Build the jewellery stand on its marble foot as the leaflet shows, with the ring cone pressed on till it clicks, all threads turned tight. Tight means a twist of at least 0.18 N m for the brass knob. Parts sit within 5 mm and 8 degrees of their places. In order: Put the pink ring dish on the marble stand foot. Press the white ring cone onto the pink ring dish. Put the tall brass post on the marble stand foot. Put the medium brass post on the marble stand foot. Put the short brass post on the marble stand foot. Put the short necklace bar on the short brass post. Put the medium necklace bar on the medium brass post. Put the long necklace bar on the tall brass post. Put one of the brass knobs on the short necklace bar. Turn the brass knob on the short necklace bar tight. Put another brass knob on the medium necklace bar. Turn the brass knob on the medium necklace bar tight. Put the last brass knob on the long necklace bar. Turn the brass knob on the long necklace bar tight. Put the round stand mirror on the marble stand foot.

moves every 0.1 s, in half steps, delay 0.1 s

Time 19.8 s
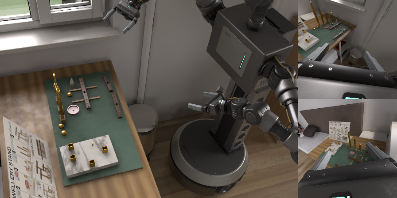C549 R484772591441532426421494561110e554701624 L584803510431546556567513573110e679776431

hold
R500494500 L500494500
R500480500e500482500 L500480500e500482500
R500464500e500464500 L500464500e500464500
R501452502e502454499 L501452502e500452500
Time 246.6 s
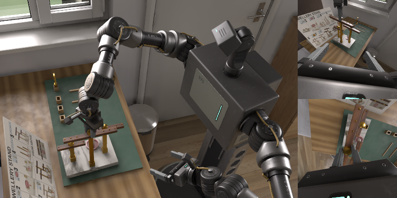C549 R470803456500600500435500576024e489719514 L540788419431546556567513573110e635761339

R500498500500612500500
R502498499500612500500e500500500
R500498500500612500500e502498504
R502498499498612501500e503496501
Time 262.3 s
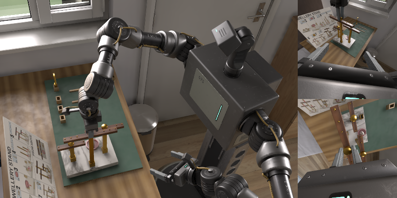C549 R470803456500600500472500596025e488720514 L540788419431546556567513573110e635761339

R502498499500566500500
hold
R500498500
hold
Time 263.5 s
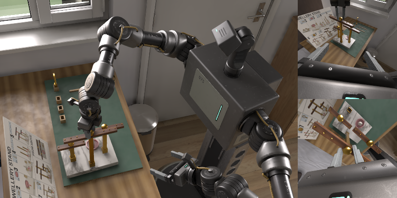C549 R470803456500600500533500594038e489718514 L540788419431546556567513573110e635761339

hold
hold
R500488500
R500476500
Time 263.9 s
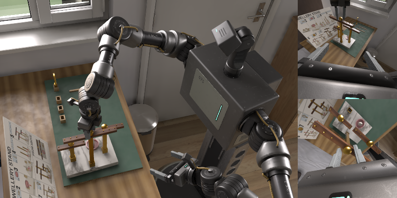C549 R470803456500600500532500595037e489718514 L540788419431546556567513573110e635761339

R502464499
R501458506
R488466529499496507500e506470533
R475486556498490513500e494476562
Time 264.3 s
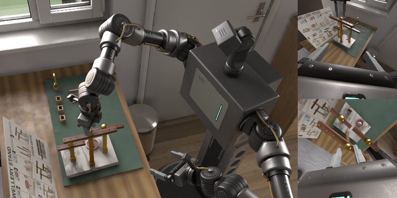C549 R470796456499600500532500595037e491715514 L540788419431546556567513573110e635761339

R463512580498486517500e479492585
R457534595497484520500e474504597
R456546597497484520500
R459548594497486520500
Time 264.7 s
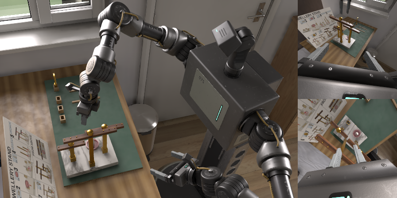C549 R463797471488599498523505597037e487712530 L540788419431546556567513573110e635761339

R460548593499486519500
R460548593499486519500
R460548593499486519500e482550600
R459548594499486519500e484566608
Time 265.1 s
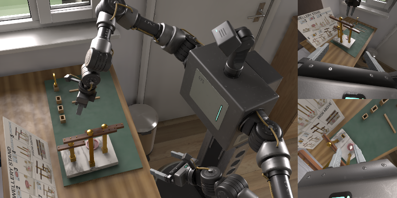C549 R454808491475597494511509599037e483718551 L540788419431546556567513573110e635761339

R459548594499486519500e492570610
R459548594499486519540e504566606
R460548593499486521540e512572606
R460548593501486520540e521572606
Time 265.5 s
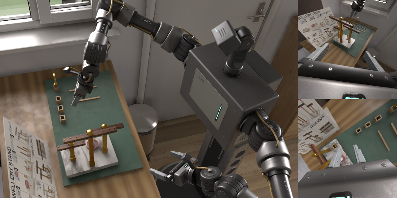C549 R445818510463592489499511599037e481732573 L540788419431546556567513573110e635761339

R460546593501488520540e531566603
R459548594500488522530e542566602
R460548593502488521500e547572595
R460548593502488521500e555562589
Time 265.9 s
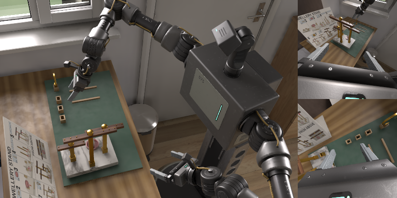C549 R437828530451586485488510599082e487746595 L540788419431546556567513573110e635761339

R458546592502488521500e559552580
R459546591501488520500
R461546590501488520500
R460548593501488520500
